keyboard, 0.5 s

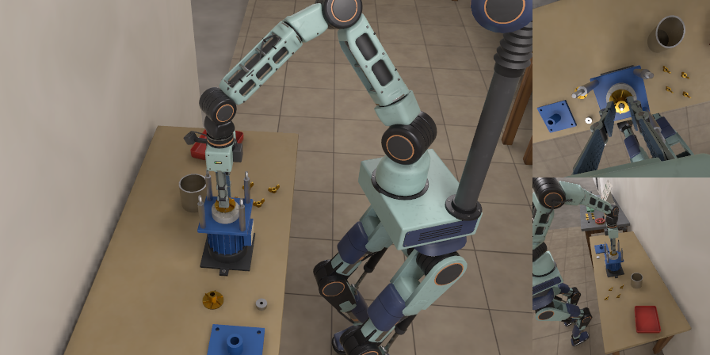R -110 992 1046, 1 100 1, 9 -1 100, 28. Base. Camera 1212, 0 66 75, 100 0 0

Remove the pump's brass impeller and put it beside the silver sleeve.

> x19
